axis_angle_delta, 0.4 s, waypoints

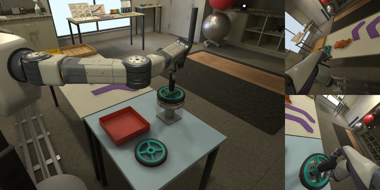R 591 -577 306, -1 -1 -100, 94 35 -1, 43, tips 15 18 125, 24 76 126, 6 76 125, -10 40 66, -22 39 59. L 403 476 397, 0 0 -100, -100 0 0, 96, tips 15 12 123, 21 -106 124, 4 -106 125, -13 -107 122, -28 -104 102. Base. Camera -328 -791 765, 77 34 -54, 40 -92 0

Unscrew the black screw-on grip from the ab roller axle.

right position: 0.1 0.2 0.0; rotation: 0.00 -0.02 -1.00 39.3; thumb: 0.0 0.0 0.0; index: 0.0 0.1 0.0; middle: 0.0 0.0 0.0; ring: 0.0 0.0 0.0; little: 0.0 0.0 -0.1
left position: 0.1 0.0 0.0
base: 0.0 0.0 0.0
